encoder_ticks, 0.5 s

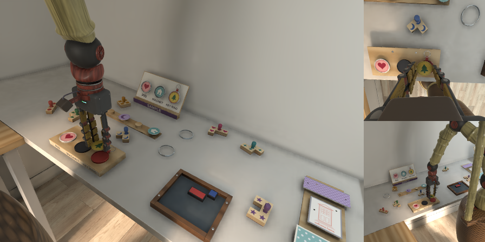R joints -25 15 40 104 0 20 17, 444 189 877, 1 0 -100, 13 -99 0, 46. Torso joints 286. Base. Camera 145 -280 1312, 72 43 -55, 57 -82 10
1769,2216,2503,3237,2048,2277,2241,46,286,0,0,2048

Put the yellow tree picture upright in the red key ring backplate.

1776,2233,2522,3238,2045,2245,2295,42,286,0,0,2048
